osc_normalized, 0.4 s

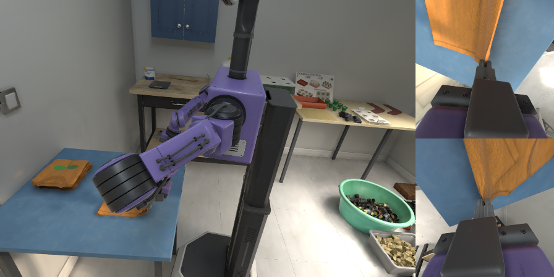R 360 -138 864, 33 5 -94, 93 13 33, 3. L 309 203 863, 32 4 -95, -94 -14 -32, 4. Base. Camera 59 788 1507, 8 -87 -49, -99 -14 9

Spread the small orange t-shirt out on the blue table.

[-0.100, -0.017, -0.099, 0.000, 0.000, 0.000, 1.00, -0.095, -0.014, -0.100, -0.001, 0.018, -0.002, 1.00, 0.000, 0.000, 0.000]
